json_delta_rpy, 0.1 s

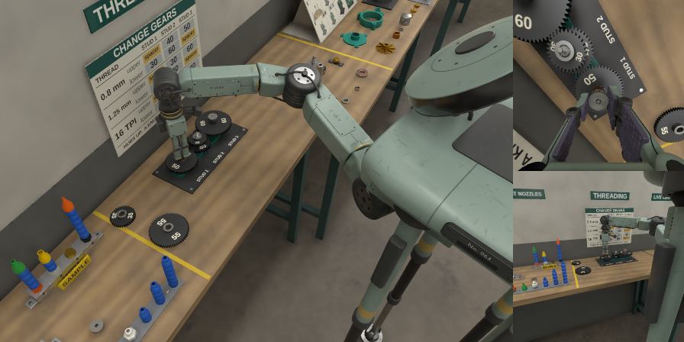R 792 215 87, 1 -1 -100, -95 30 -1, 29. Base. Camera -24 648 1015, 48 -44 -76, -68 -73 0

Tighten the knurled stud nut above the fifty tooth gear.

{"arm": {"rotation": {"roll": 0.1, "pitch": 0.2, "yaw": 0.7}, "grip": 0.39}}
